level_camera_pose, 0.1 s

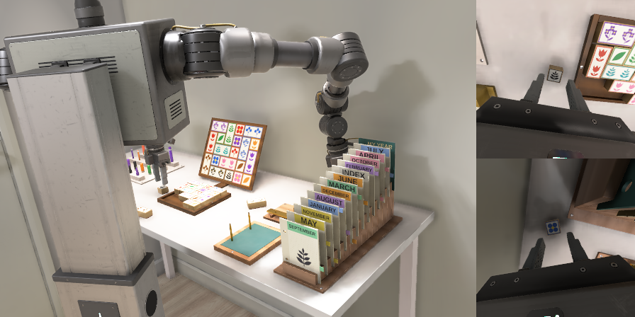R 297 589 1291, 18 98 -7, -30 -1 -95, 44. L -362 596 1528, 0 100 0, 64 0 -76, 44. Base. Camera 1452, -4 33 94, 99 11 0
R574647573518598493470499405044 L409649632500600500564500424044 B500500500

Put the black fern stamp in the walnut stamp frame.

R579647572519598494467500406044
